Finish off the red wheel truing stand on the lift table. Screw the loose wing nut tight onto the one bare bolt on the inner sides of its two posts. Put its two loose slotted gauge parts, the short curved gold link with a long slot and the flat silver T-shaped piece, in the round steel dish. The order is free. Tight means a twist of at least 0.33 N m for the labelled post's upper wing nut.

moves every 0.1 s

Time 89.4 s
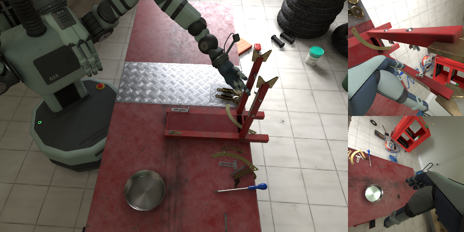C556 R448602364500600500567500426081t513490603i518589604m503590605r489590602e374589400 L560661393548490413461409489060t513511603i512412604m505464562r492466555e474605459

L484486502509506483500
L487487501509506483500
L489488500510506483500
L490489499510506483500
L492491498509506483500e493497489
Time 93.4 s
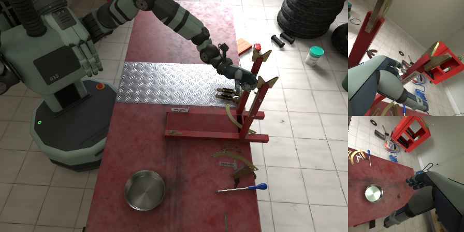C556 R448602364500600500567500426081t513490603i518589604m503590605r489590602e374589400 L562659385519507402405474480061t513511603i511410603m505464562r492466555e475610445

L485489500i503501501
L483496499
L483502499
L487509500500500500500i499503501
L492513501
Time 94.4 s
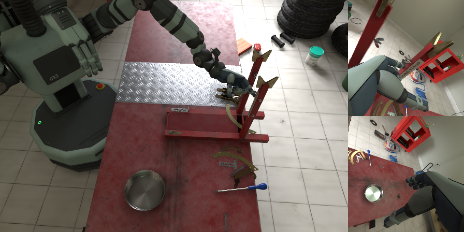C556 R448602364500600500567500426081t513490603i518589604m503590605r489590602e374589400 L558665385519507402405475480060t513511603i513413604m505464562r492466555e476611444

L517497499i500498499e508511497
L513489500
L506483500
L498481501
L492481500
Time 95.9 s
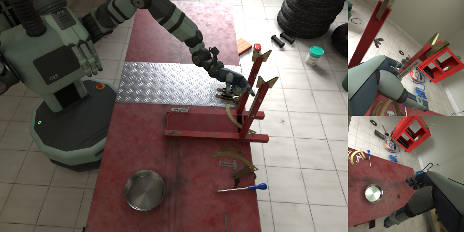C556 R448602364500600500567500426081t513490603i518589604m503590605r489590602e374589400 L556664385519506402405475480059t513511603i513413605m505464562r492466555e475610444

L515503499
L517497499
L513489500
L507482500i501496499e498498499
L498480501
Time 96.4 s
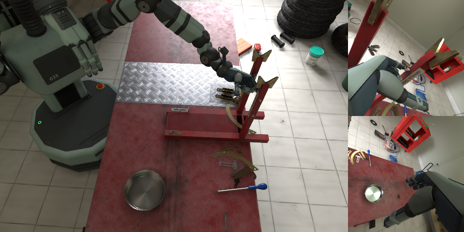C556 R448602364500600500567500426081t513490603i518589604m503590605r489590602e374589400 L563662384519507402405474480059t513511603i511414604m505464562r492466555e477613444

L492482500i502496499
L492488500i503498500
hold
Li501502501
Li500503501
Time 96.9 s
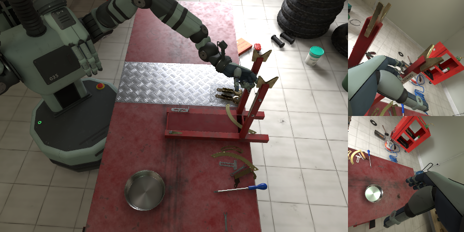C556 R448602364500600500567500426081t513490603i518589604m503590605r489590602e374589400 L561657385519506402405475480062t513511603i514408603m505464562r492466555e475609445

L498500499i499503501
L493497500i499504501
L487496500
L484498500i498506502
L485503501
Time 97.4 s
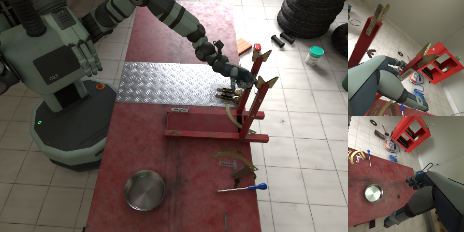C556 R447602364500600500567500426081t513490603i518589604m503590605r489590602e374589400 L557657384519507402405475480060t513511603i514411604m505464562r492466555e472607445

L488508501i499501500
L491511501i499499500
L497513500
L503513500i500499500
L509511500
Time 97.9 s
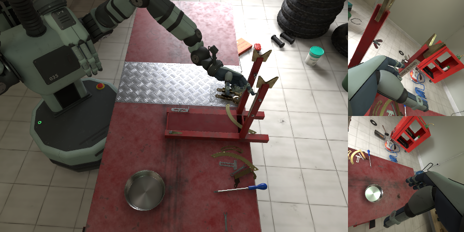C556 R448602364500600500567500426081t513490603i518589604m503590605r489590602e374589400 L555663385519507402405475480060t513511603i512411604m505464562r492466555e473608444

L512507500
L516502500
L517497499i501498499
L513489499
L506483500
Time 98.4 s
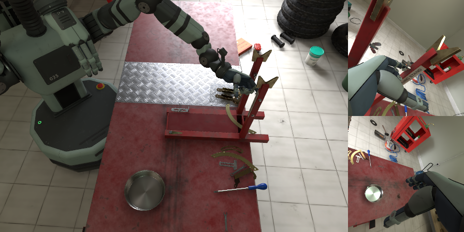C556 R448602364500600500567500426081t513490603i518589604m503590605r489590602e374589400 L563664384519506402405475480059t513511603i513413605m505464562r492466555e478613444

L498481501i500498499
L491484501e490490498
L486488500i500497499
L484490499
L483495499
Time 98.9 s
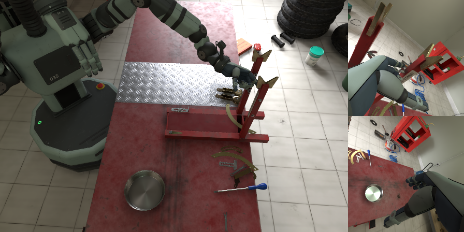C556 R448602364500600500567500426081t513490603i518589604m503590605r489590602e374589400 L559657385519507402405475480061t513511603i513409603m505464562r492466555e473608445

L484502499
L487509500
L492512500i498502500
L498515501
L503515501
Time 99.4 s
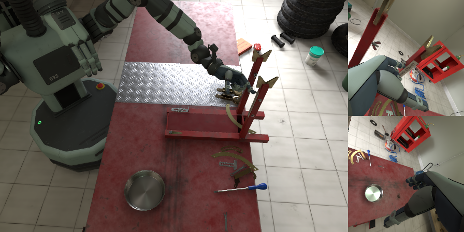C556 R447602364500600500567500426081t513490603i518589604m503590605r489590602e374589400 L554661385519507402405475480059t513511603i513414605m505464562r492466555e472607444

L508511500
L512507500
L516503500i500496499
L517497499
L513489499
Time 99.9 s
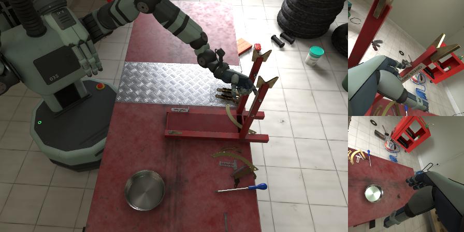C556 R448602364500600500567500426081t513490603i518589604m503590605r489590602e374589400 L561665384519506402405475480060t513511603i512413604m505464562r492466555e477613444

L506483500
L498481501
L491482500
L486486500i502501500
L484491500
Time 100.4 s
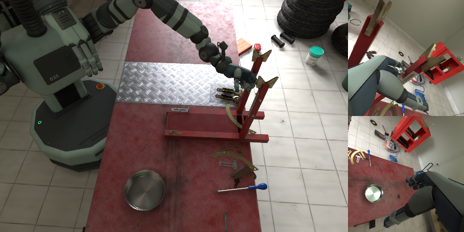C556 R448602364500600500567500426081t513490603i518589604m503590605r489590602e374589400 L561658385519507402405475480062t513511603i512408603m505464562r492466555e474609445

L483497499
L484503499i500502501
L488509500e498500494
L492512501
L497515501
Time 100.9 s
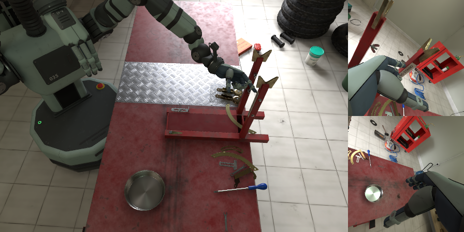C556 R447602364500600500567500426081t513490603i518589604m503590605r489590602e374589400 L555659385519506402405476480060t513511603i515412604m505464562r492466555e472606444

L503516501i497499499
L509512500
L512507500
L515502500
L516497499i500497499
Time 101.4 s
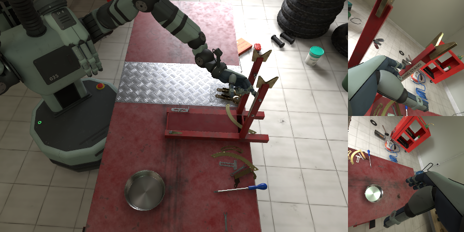C556 R448602364500600500567500426081t513490603i518589604m503590605r489590602e374589400 L559665385519507402405475480059t513511603i512414605m505464562r492466555e476612444

L513489499
L507484500
L498481500
L492482500
L492487500i502499500
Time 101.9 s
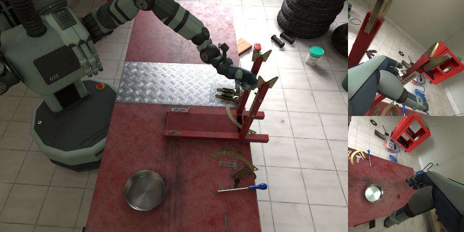C556 R448602364500600500567500426081t513490603i518589604m503590605r489590602e374589400 L562659385519507402405474480061t513511603i511410603m505464562r492466555e475610445

Li503500500
hold
Li501502501
L498500499501500500500
L496499499507501498500
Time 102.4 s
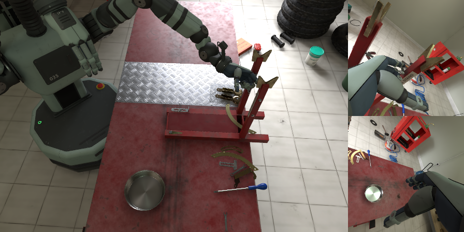C556 R448602364500600500567500426081t513490603i518589604m503590605r489590602e374589400 L561658385519508402405475480061t513511603i514410604m505464562r492466555e475609445

L494499500514502495500i499501500
L493498500518503494500
L493499500519503494500i498503501e486494484
L493500500519503495500e486496483
L493502500519502495500
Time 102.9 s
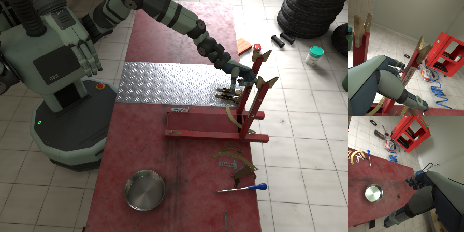C556 R447602364500600500567500426081t513490603i518589604m503590605r489590602e374589400 L558659385516537408402492479061t513511603i514411604m505464562r492466555e468606439

L493502501519502494500i498502500
L493502502519502494500
L494503502518503494500i498502500
L495503502518502494500i498502501
L495505501519502495500
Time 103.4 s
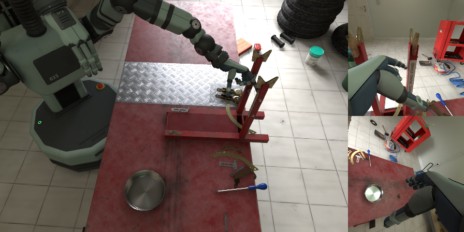C556 R448602364500600500567500426081t513490603i518589604m503590605r489590602e374589400 L556661386519563424402510484061t513511603i513410603m505464562r492466555e462605431

L495505501519502495500i498503501
L497505501518502494500
L498504502517502494500i498504501
L499499501511502497500
L501492501i498503501
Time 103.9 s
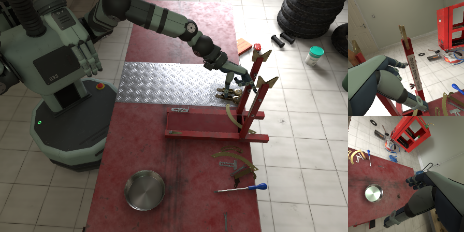C556 R447602364500600500567500426081t513490603i518589604m503590605r489590602e374589400 L555664387522579442403521491060t513511603i512412604m505464562r492466555e457607425

hold
L499495500500499500500i500499500
Li501498499
hold
hold
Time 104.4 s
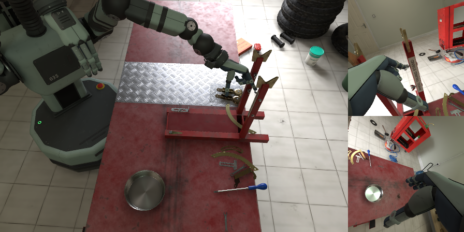C556 R448602364500600500567500426081t513490603i518589604m503590605r489590602e374589400 L556662387522579443403521491059t513511603i513414605m505464562r492466555e456606425

Li501497499
hold
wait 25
L499501500
L498504499
L498506499
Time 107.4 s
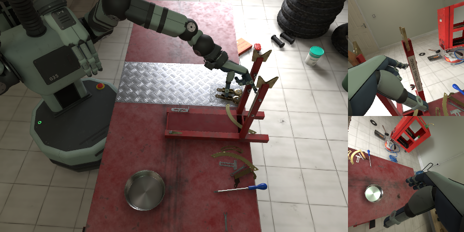C556 R448602364500600500567500426081t513490603i518589604m503590605r489590602e374589400 L555664387522579443403521491060t513511603i513412604m505464562r492466555e456606425

L499506500
L499506500
L499507500
hold
L499503500i499499499
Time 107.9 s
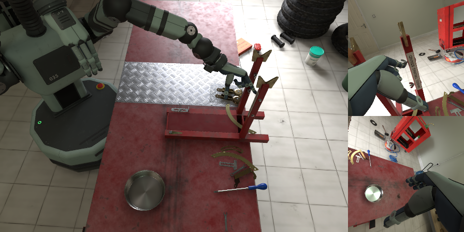C556 R447602364500600500567500426081t513490603i518589604m503590605r489590602e374589400 L555666386523579443403522491060t513511603i514412604m505464562r492466555e457607424

hold
Li498499499
Li498498499
hold
hold
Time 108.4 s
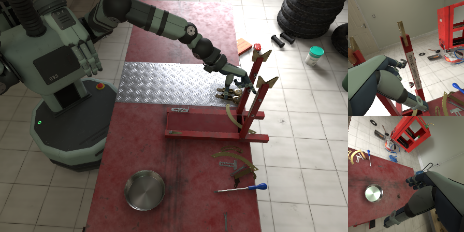C556 R447602364500600500567500426081t513490603i518589604m503590605r489590602e374589400 L555666386523579443403522491060t513511603i513411604m505464562r492466555e457607424

L499504501
L499507501
L499507500
hold
Li498501500
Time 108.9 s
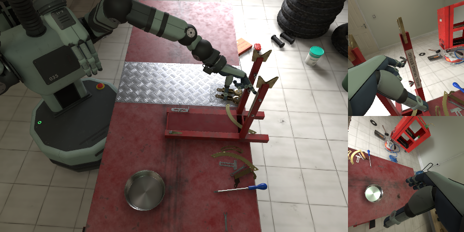C556 R447602364500600500567500426081t513490603i518589604m503590605r489590602e374589400 L555668387523579443403522491062t513511603i513409603m505464562r492466555e457608423

Li498502500
hold
Li498503501
L499502500
L499506500
L499509500i497504501
L499509500
Li497507502
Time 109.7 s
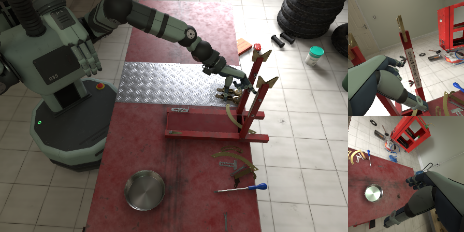C556 R447602364500600500567500426081t513490603i518589604m503590605r489590602e374589400 L555669387524578443403523491063t513511603i514407602m505464562r492466555e458609423

Li497508502
L498506500i497508502
Li497509502
Li497509502
L498507499i497509502
L497510499i497510502
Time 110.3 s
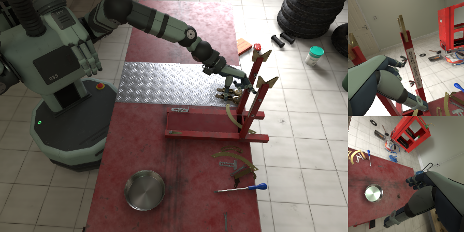C556 R447602364500600500567500426081t513490603i518589604m503590605r489590602e374589400 L556669387525578443403524490062t513511603i513409603m505464562r492466555e458609423

L496513499e502506495
L495514498
hold
Li501494498
Li502490497
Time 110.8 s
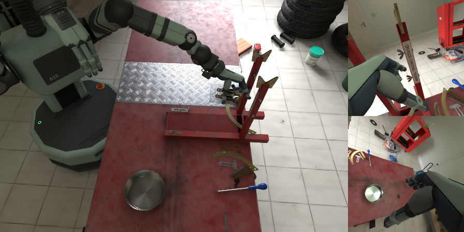C556 R448602364500600500567500426081t513490603i518589604m503590605r489590602e374589400 L555673386522579443403521491057t513511603i511419606m505464562r492466555e458610421

hold
hold
hold
hold
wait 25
L496494502493499502500
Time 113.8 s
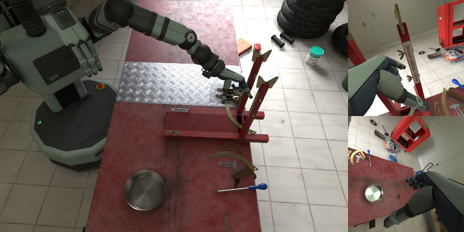C556 R448602364500600500567500426081t513490603i518589604m503590605r489590602e374589400 L555672386522579442403521491059t513511603i513415605m505464562r492466555e458610422

L493490504485498504500
L494484505481498505500
L497482505481498506500
L501480505481498506500
L505481503482498506500
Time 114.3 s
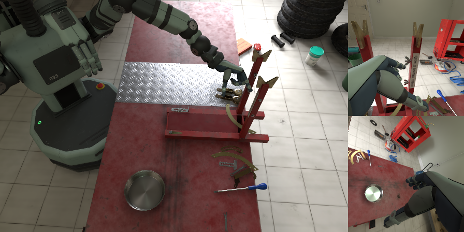C556 R448602364500600500567500426081t513490603i518589604m503590605r489590602e374589400 L554663388518558420402506482059t513511603i513415605m505464562r492466555e460604431

L509483502482498506500
L512487501482497506500
L514492500481497505500
L514497498481498505500
L512502497481498506500
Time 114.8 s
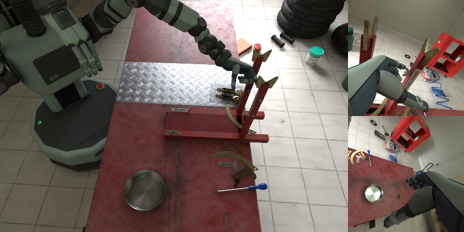C556 R448602364500600500567500426081t513490603i518589604m503590605r489590602e374589400 L561658388517530406403489479059t513511603i513415605m505464562r492466555e469606441

L509504495482497506500
L504503492482497505500
L499501492484498504500e509510501
L495498495496499501500e499501495
L491495497510501497500i500496499
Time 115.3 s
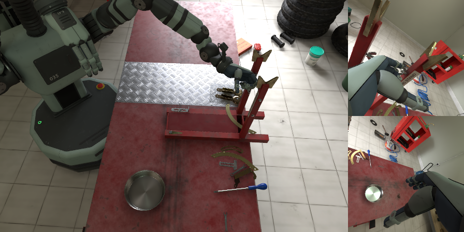C556 R448602364500600500567500426081t513490603i518589604m503590605r489590602e374589400 L562659385519513403405478479060t513511603i513412604m505464562r492466555e475610443

L490494498517503494500
L491496499519503494500
L492499500519503494500
L492500500519503494500
L493502500519503494500i500502501
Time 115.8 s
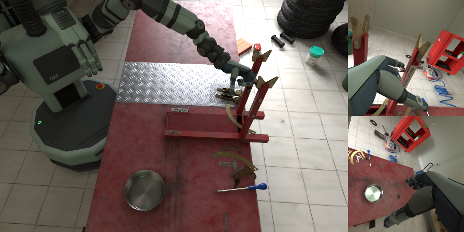C556 R448602364500600500567500426081t513490603i518589604m503590605r489590602e374589400 L558659385517542411402496480062t513511603i513409603m505464562r492466555e467606438

L493502500519502494500
L494503501519502494500i499503501
L494503501519503494500i499504501
L495505501519503494500
L495505501519502494500
